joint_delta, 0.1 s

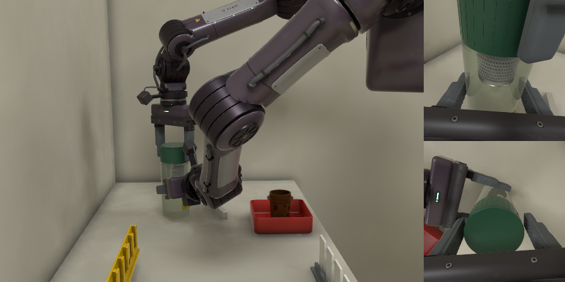R joints 95 -4 -129 45 -64 30 65, 619 -47 154, 0 0 -100, 98 -18 0, 82. L joints 47 19 -101 66 29 -13 -114, 623 -49 67, 79 -54 -27, -56 -83 0, 68. Torso joints 814. Base. Camera -86 1004 414, 49 -85 -18, -87 -49 -1

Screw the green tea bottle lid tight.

R498496500489494504223500 L501502500503499498500490 T499 B500500500
